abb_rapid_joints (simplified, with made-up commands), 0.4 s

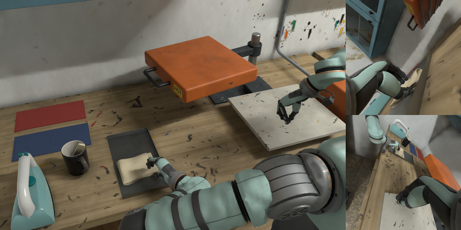R joints 121 53 -116 125 -112 33 -139, 386 -44 178, -6 -9 -99, 57 82 -11, 0, tips 10 36 104, 19 40 105, 3 43 106. L joints 20 67 -60 115 114 95 -97, 455 388 27, 61 35 -72, -66 -29 -70, 18, tips 13 -24 104, 18 -55 105, 4 -55 105. Torso joints 298. Camera -271 556 832, 75 -24 -61, -32 -95 -1
T_ROB_R: MoveAbsJ [120.9,53.1,-116.2,125.2,-111.9,32.5,-138.6], v10, fine, tool0;
T_ROB_R: g_MoveTo 0.0;
T_ROB_R: Set_thumb [10.1,35.9,104.2];
T_ROB_R: Set_index [18.8,39.6,104.6];
T_ROB_R: Set_middle [2.7,42.9,105.6];
T_ROB_L: MoveAbsJ [20.2,67.1,-59.7,114.7,114.4,95.3,-97.4], v10, fine, tool0;
T_ROB_L: g_MoveTo 18.2;
T_ROB_L: Set_thumb [12.6,-24.0,104.3];
T_ROB_L: Set_index [17.7,-54.5,105.0];
T_ROB_L: Set_middle [3.6,-55.0,105.0];
Set_torso [297.7];

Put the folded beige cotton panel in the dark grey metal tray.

T_ROB_R: Set_thumb [11.2,38.9,102.8];
T_ROB_R: Set_index [18.8,40.8,104.8];
T_ROB_R: Set_middle [3.2,41.7,104.7];
T_ROB_L: MoveAbsJ [18.4,70.9,-58.4,121.4,113.9,98.9,-100.2], v80, fine, tool0;
T_ROB_L: g_MoveTo 18.7;
T_ROB_L: Set_thumb [12.7,-24.0,104.1];
T_ROB_L: Set_index [17.7,-55.3,104.6];
T_ROB_L: Set_middle [3.7,-55.4,105.5];
